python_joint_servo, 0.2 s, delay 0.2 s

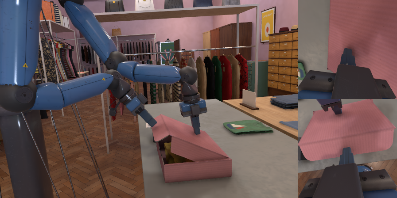R joints -44 -19 115 -27 -69 48, 386 -52 174, 62 0 -79, -1 -100 0, 0. L joints -29 29 56 -4 -78 -61, 564 -36 119, 14 -1 -99, -99 1 -14, 0. Torso joints 843. Base. Camera 326 -892 430, 6 98 -19, 99 -8 -7
right.servo_j([-0.770, -0.335, 2.013, -0.478, -1.210, 0.843])
right.gripper.move(0.000)
left.servo_j([-0.504, 0.501, 0.974, -0.062, -1.354, -1.064])
left.gripper.move(0.000)
torso.move(0.843)
base.move(0.000, 0.000, 0.000)

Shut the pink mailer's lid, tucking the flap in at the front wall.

right.servo_j([-0.769, -0.315, 1.963, -0.482, -1.182, 0.857])
left.servo_j([-0.504, 0.502, 0.961, -0.063, -1.344, -1.063])
